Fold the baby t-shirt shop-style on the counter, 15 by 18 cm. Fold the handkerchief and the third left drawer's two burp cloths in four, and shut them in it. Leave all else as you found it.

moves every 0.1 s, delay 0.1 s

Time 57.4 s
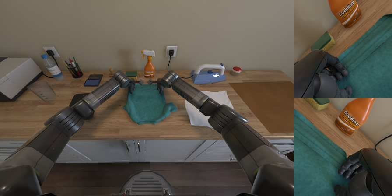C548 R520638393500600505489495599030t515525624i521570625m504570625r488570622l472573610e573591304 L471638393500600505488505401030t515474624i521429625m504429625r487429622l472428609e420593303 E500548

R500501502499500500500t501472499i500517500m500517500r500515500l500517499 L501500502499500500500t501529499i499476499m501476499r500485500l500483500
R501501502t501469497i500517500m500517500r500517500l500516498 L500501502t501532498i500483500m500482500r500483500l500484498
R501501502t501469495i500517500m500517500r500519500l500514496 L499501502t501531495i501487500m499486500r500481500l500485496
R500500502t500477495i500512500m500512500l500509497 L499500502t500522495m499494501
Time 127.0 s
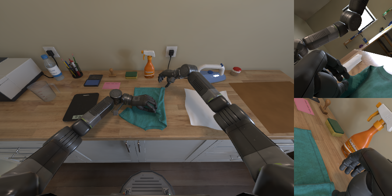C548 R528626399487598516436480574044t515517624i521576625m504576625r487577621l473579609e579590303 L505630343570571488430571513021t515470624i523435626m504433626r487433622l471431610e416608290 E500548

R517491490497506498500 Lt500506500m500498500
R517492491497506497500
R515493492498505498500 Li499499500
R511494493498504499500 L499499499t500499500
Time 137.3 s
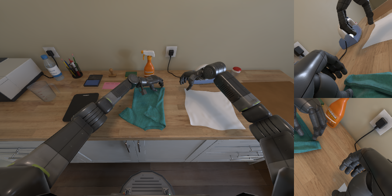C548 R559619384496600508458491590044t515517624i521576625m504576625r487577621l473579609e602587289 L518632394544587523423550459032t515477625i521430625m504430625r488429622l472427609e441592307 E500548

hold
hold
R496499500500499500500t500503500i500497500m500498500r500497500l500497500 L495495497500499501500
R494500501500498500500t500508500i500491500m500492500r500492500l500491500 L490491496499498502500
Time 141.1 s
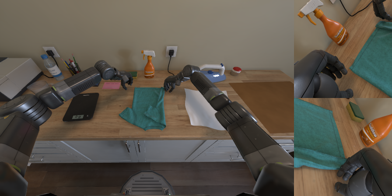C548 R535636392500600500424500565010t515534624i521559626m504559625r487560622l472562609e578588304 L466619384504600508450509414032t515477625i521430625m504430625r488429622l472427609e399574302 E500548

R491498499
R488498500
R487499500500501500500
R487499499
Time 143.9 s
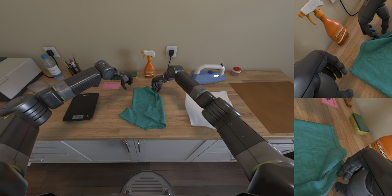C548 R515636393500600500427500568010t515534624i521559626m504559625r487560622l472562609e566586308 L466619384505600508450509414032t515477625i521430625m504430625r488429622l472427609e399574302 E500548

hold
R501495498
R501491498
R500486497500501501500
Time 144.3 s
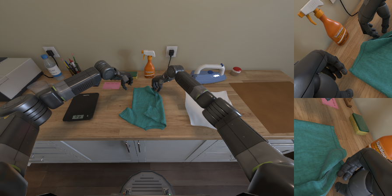C548 R515635393500600500427500568010t515534624i521559626m504559625r487560622l472562609e567586308 L466619384505600508450509414032t515477625i521430625m504430625r488429622l472427609e399574302 E500548

R500483497
R501484497
R501487497
hold
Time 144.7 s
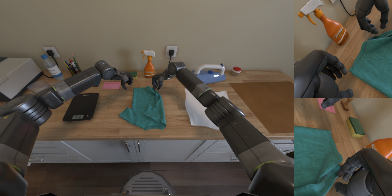C548 R515630392500600500427500569010t515534624i521559626m504559625r487560622l472562609e569585308 L466619384505600508450509414032t515477625i521430625m504430625r488429622l472427609e399574302 E500548

R500496498
hold
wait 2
R498499501t500495500i500505500m500505500r500505500l500505500
R496499503501501501500t500489500i500511500m500511500r500510500l500510500
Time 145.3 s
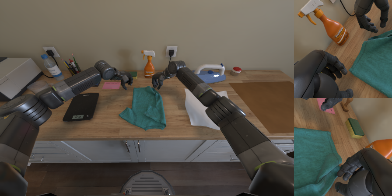C548 R515629392500600500427500569010t515534624i521559626m504560625r487560622l472562609e569585308 L466619384505600508450509414032t515477625i521430625m504430625r488429622l472427609e399574302 E500548

R492499506502502503500t500485500i500515500m500515500r500511500l500515500
R490499508504502503500t500488500i500512500m500512500r500512500l500512500
R489500509505502504500
R488500509505502505500t500497500
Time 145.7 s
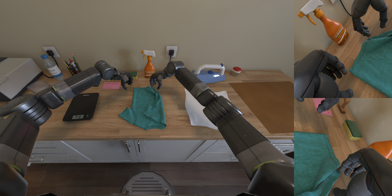C548 R511629396496600504429495570040t515519624i521575626m504575625r487574622l472577609e565585309 L466619384505600508450509414032t515477625i521430625m504430625r488429622l472427609e399574302 E500548

R490500508505502505500
R490500507505502505500
R492501505505503505500
R494501504505503505500
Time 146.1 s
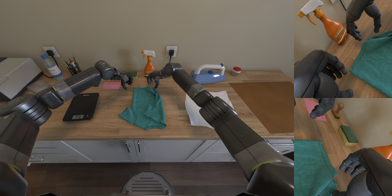C548 R506630400489599510431485571043t515518625i521576626m504576625r487577622l472578609e563587308 L466619384505600508450509414032t515477625i521430625m504430625r488429622l472427609e399574302 E500548

R496502502505503504500
R498504500505502504500
R499509499
R500512499
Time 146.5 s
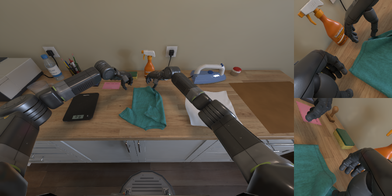C548 R504631401485597516435478572044t515518625i521576626m504576625r487577622l472578609e563589307 L466619384505600508450509414032t515477625i521430625m504430625r488429622l472427609e399574302 E500548

R500512499
R500509498
R500504498
hold
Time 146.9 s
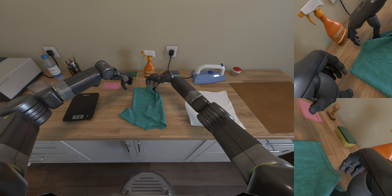C548 R504636401484597517435476572043t514518624i521576626m504576625r487577622l472578609e562591306 L466619384505600508450509414032t515477625i521430625m504430625r488429622l472427609e399574302 E500548

hold
R502500499t501499500
R504499499
R507499499
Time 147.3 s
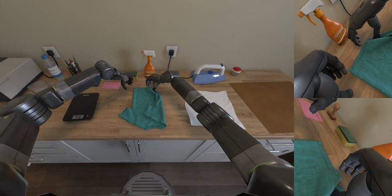C548 R504636401484597517435476572043t515518624i521576626m504576625r487577622l472578609e562591306 L466619385505600508450509414032t515477625i521430625m504430625r488429622l472427609e399574302 E500548

R509500499t500498500
R511499499
R511499499
R512499499501500500500t500497500
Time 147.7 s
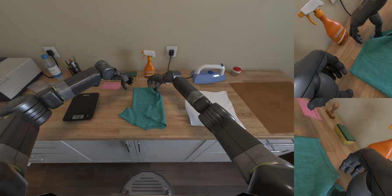C548 R508636401484597517435476572043t516518624i521576626m504576625r487577622l472578609e565592306 L466619385505600508450509414032t515477625i521430625m504430625r488429622l472427609e399574302 E500548

R511500499
R511500499
R512500499t499498500
R512499499
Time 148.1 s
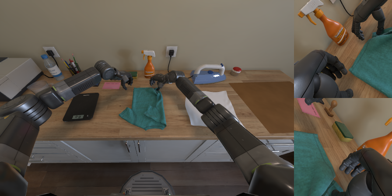C548 R513636402484597518435476572044t516517624i521576626m504576625r487577622l472578609e567592305 L466619385505600508450509414032t515477625i521430625m504430625r488429622l472427609e399574302 E500548

R512499499
R511499499t499498501
R511500499
R510500498t499499501
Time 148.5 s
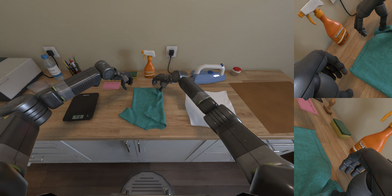C548 R517636402484597518435476572044t515517625i521576626m504576625r487577622l472578609e569592304 L466619385505600508450509414032t515477625i521430625m504430625r488429622l472427609e399574302 E500548

R509500498
R508500499
R506500499
hold
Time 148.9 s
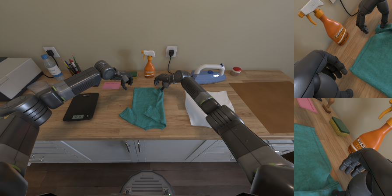C548 R520636402484597518435476572043t515518625i521576626m504576625r487577622l472578609e571592304 L466619385505600508450509414032t515477625i521430625m504430625r488429622l472427609e399574302 E500548

Rt498497499
hold
hold
Rt499497500
R501499499
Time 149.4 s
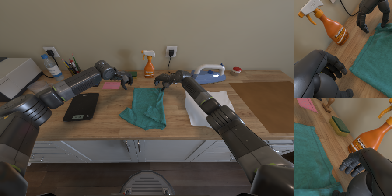C548 R520636401484597518435476572044t514517624i521576626m504576625r487577622l472578609e571593304 L466619385505600508450509414032t515477625i521430625m504430625r488429622l472427609e399574302 E500548

R501497499
R501494499t500498500
R500489499t500498501
R500485499t501500500
R500484498t501502500
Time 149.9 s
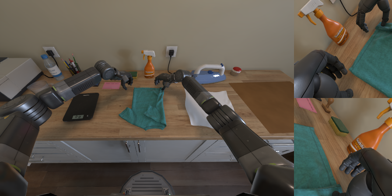C548 R520634401484597518435476572046t514515624i521576626m504576625r487577622l472578609e572592304 L466619384505600508450509414032t515477625i521430625m504430625r488429622l472427609e399574302 E500548

R500486498
R500490498
R500494499
hold
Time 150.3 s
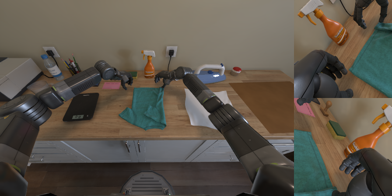C548 R520629401484597518435476572044t515517624i521576626m504576625r487577622l472578609e573591304 L466619384505600508450509414032t515477625i521430625m504430625r488429622l472427609e399574302 E500548

hold
hold
hold
R498497492500499500500t500503500i500496499m500498500r500497500l500497500e506498500 L500499499
R494494483499497499500t500505500i500495499m500495500r500495500l500495500e510500497 L500499500499501500500
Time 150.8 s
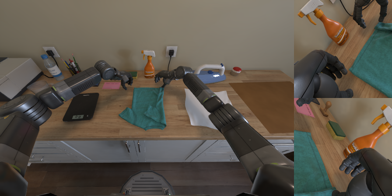C548 R520629400484597518435476572043t515517624i521575625m504576625r487576622l472578609e574590304 L466619385505600508450509414032t515477625i521430625m504430625r488429622l472427609e399574302 E500548

R490491473498494498500i500496500r500495500 L499499500
R485490466497492497500t500501500i500501500m500501500 L498498501500501500500
R481490460497491496500t501506499i500497500m500499500 L497498502
R477489457497490496500t500501500i500499500 L497499502500501500500
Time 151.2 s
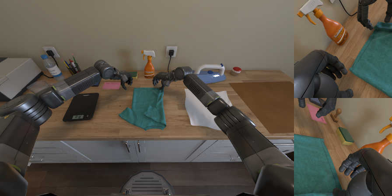C548 R514626388487598514427481566036t515522624i521572625m504573625r487572622l472573609e579592301 L465619385505600507449509414032t515477625i521430625m504430625r488429622l472427609e399574302 E500548

R473490456496489496500t500504500i500497500 L498499502500502500500
R471493458496489496500t501511498i500494499m500496499 L497499502
R467495460496489496500t500499500i500501500m500499500 L497498502500502500500
R465498462497490496500 L497498502
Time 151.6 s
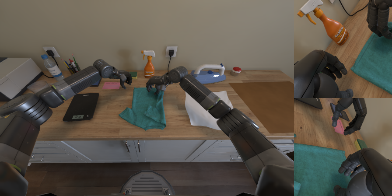C548 R503623372491599507417488555024t516530623i521567625m504569625r487571622l472573609e580593300 L464619387505600507447508416032t515477625i521430625m504430625r488429622l472427609e399574302 E500548

R461499464497491497500 L498498502500502500500
R460501466498492497500 L498499502
R458501469498493497500 L498499501501501500500
R457502471498494497500 L497499501501501500500
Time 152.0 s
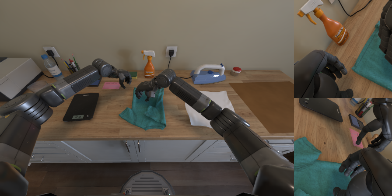C548 R487624358495600503411494546033t515523624i521571625m504570625r487571622l472573609e573594302 L463619388505600507445509417032t515477625i521430625m504430625r488429622l472427609e400574302 E500548

R456504473498493497500 L497499502500502500500
R457507474499493497500e470499506 L497499502
R463513478499493498500 L498499502500502500500
R471518484499495498500 L499498501
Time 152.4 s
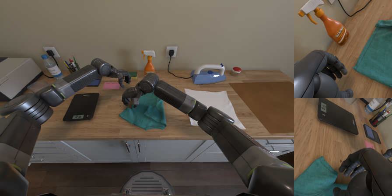C548 R470627348499600501407499537033t515523624i521571625m504570625r487571622l472573609e561595304 L462619389505600507443509418032t515477625i521430625m504430625r488429622l472427609e400574303 E500548

R483521490499497499500 L500498501
R491518494 L500498500
R498511497
L501499499
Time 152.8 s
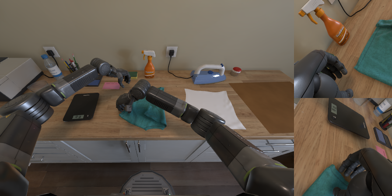C548 R465634345500600500406500535033t515523624i521571625m504570625r487571622l472573609e556597303 L462619390505600507443509418032t515477625i521430625m504430625r488429622l472427609e400574303 E500548

R501499499
R501499499
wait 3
R502499500
hold
hold
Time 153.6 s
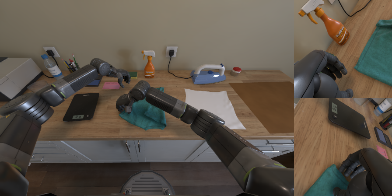C548 R465635346500600500406500535033t515523624i521571625m504570625r487571622l472573609e556598303 L462619390505600507443509418032t515477625i521430625m504430625r488429622l472427609e400574303 E500548

hold
R501500499
R501504499
R502508498
R502510498
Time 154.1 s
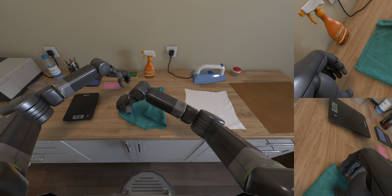C548 R465636346500600500406500535033t515523624i521571625m504570625r487571622l472573609e556598303 L462619390505600507443509418032t515477625i521430625m504430625r488429622l472427609e400574303 E500548

R502508498
R502505499
R502504499
Rm500501501
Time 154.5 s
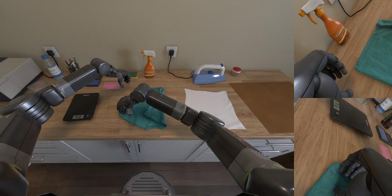C548 R465638346499600500406499535033t515523624i521571625m504570625r487571622l472573609e557599302 L462619390505600507443509418032t515477625i521430625m504430625r488429622l472427609e400574303 E500548

R502503499r500498500l500498500
Rt501505500i500498500m500499500r500495500l500495500
Rt501510498i500495499m500498499r500495500
Rt501512498i500494499m500497499l501496500
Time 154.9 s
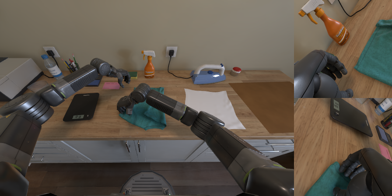C548 R465638346499600500406499535028t515526624i521569625m504569625r487567622l472569609e557599302 L462619390505600507443509418032t515477625i521430625m504430625r488429622l472427609e400574303 E500548

Rt500507499i500496500m500498500r500497500
Rt500501500i500499500l500498500
Rt500497501m500499501r500497500l500498500
Rl500497500
Rt500496501i500501501
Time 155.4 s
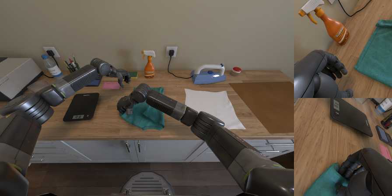C548 R465639346499600500406499535020t516531623i521566624m504566624r487563622l472565609e557599302 L462619390505600507443509418032t515477625i521430625m504430625r488429622l472427609e400574303 E500548

Rt500498501i500500501r500499500
R503502498t500505499i500496500m500498500
R504502498t501514496i500492498m500495499r500499500l500499500
R505503498t501517495i500490498m500494499r500498500
R505502498i500493498m500495499r500498500l500498500
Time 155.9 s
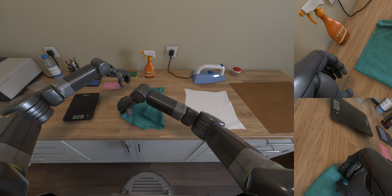C548 R466639345499600500406499535003t516542620i521559623m504561623r487562622l472564609e557599302 L462619390505600507443509418032t515477625i521430625m504430625r488429622l472427609e400574303 E500548

R505502498t501508498i500495499m500497500r500497500l500497500
R505502498i499494499m500497500r500497500l500497500
R505502498t501508497r500497500l500497500
R506503497t501509497i500492498m500496500r500497500l500497500
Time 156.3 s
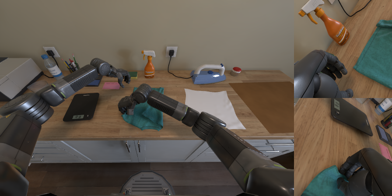C548 R467639345499600500406499534001t516543621i520559624m504559624r487558622l472560609e558600302 L462619390505600507443509418032t515477625i521430625m504430625r488429622l472427609e400574303 E500548

R506503497t501510496m500496499r500497500
R506503498i500492497l500498500
R505503498t501511496i499491497m500496499r500498500l500498500
R505503498
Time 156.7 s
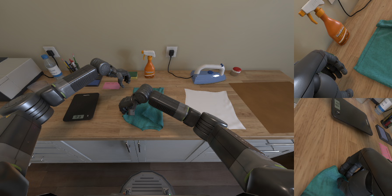C548 R468639345499600500406499535000t516543621i521558624m504558624r487555622l472557609e559600301 L462619390505600507443509418032t515477625i521430625m504430625r488429622l472427609e400574303 E500548

hold
R504504498t501511495i500490497r500499500l500499500
Rm501495498
R503503498r500499500
hold
Rt501512495m500496499
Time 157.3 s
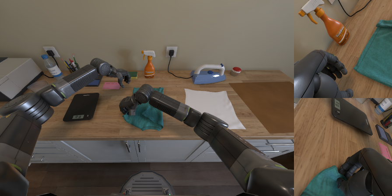C548 R468639345499600500406499535000t516543621i521558625m504557624r487554622l472556609e560600301 L462619390505600507443509418032t515477625i521430625m504430625r488429622l472427609e400574303 E500548

Ri499490497
hold
Rt501513495m500495498r500499500l500499500
R502498499500500500500
R503497499500499500500i499490496
R504494499501499501500i499489496r500499500
R505489498501498503500
